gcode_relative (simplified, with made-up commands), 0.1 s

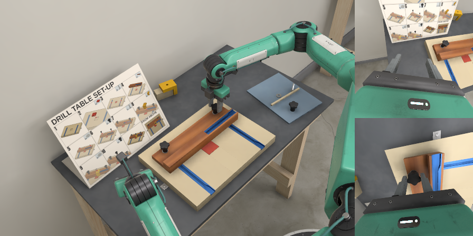R 596 -307 911, 0 -1 -100, -91 42 0, 37. L 719 184 1019, 53 -52 -67, -71 -70 -2, 70. Base. Camera 251 758 2013, 31 -62 -72, -93 -37 -7

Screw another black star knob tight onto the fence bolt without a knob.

T1 G91 G1 X0.0 Y0.0 Z0.0 A0.0 B0.0 C0.0 S29.3
